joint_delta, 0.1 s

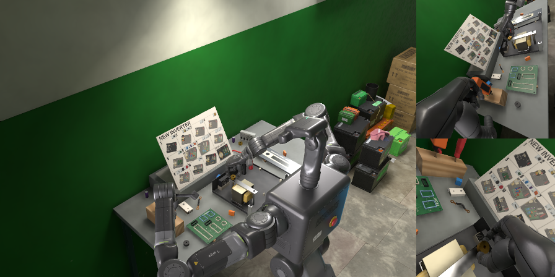R joints 103 47 -124 110 59 -34 50, 480 -154 117, 0 0 -100, 86 52 0, 10, tips 15 30 124, 15 64 125, 6 45 63, -10 43 56, -22 42 51. L joints 79 84 -64 121 101 -66 -8, 374 297 273, 0 0 -100, -70 71 0, 20, tips 17 -22 107, 17 -72 108, 6 -43 74, -10 -40 66, -21 -39 59. Torso joints 362. Base. Camera -497 940 1375, 59 -56 -57, -69 -72 -1

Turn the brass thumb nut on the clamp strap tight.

R426483598540367276795490t501513496i502484495r500500500l500500500 L506501493500501501499501t500500500i500500500m500499500r500500499l500500500 B500500500
